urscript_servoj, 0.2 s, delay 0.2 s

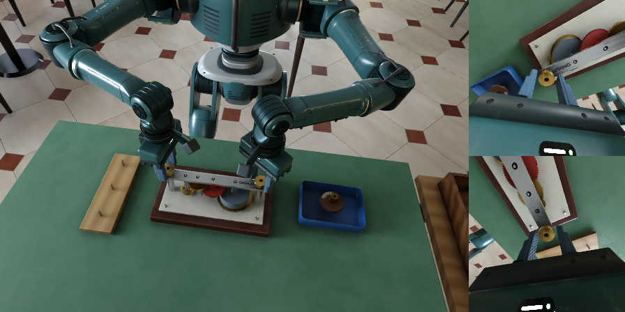R joints 86 29 -86 90 -94 92 -18, 494 -112 973, 0 0 -100, 98 -19 0, 39. L joints 81 29 -79 90 -97 96 20, 495 112 973, 0 -1 -100, -64 -77 1, 39. Torso joints 414. Base. Camera 924 87 1586, -62 -6 -78, -13 99 3
servoj([1.5051, 0.5128, -1.5042, 1.5754, -1.6324, 1.6045, -0.3191]) # right
rq_move(165) # right
servoj([1.4193, 0.5014, -1.3829, 1.5646, -1.7004, 1.6800, 0.3498]) # left
rq_move(165) # left
set_torso([0.414])
set_base([0.000, 0.000, 0.0000])

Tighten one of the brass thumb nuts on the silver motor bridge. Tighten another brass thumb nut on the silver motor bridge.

servoj([1.5123, 0.5105, -1.5132, 1.5728, -1.6245, 1.5995, -1.3049]) # right
servoj([1.3906, 0.4917, -1.3440, 1.5628, -1.7306, 1.7104, 1.3405]) # left
